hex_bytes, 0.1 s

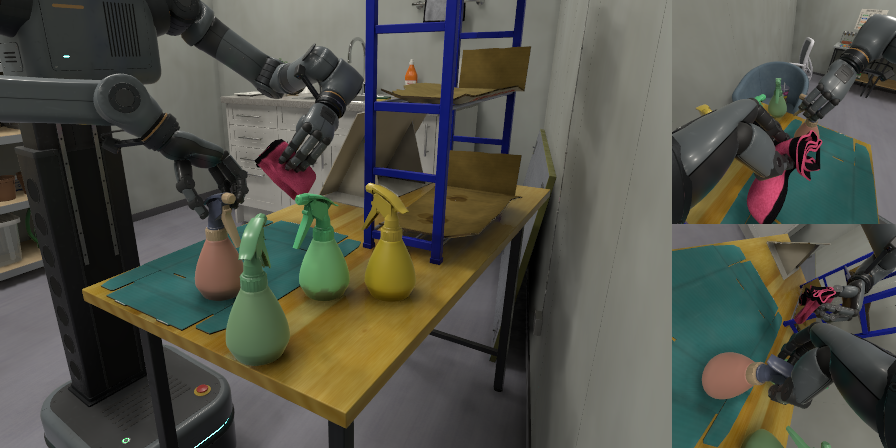R -209 242 779, 34 90 -26, 61 0 79, 41, tips 17 17 123, 26 74 125, 6 74 125, -15 74 121. L -100 194 928, -63 77 -11, -19 -1 98, 6, tips 12 -27 123, 24 -48 124, 6 -50 126, -12 -46 120. Base. Camera 413, 0 34 94, 100 1 0

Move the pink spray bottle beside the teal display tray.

7F48017EC80080080094C800800800800800800800800800800800800800800800800800800FFF800800800800800800800800800800800800800800800
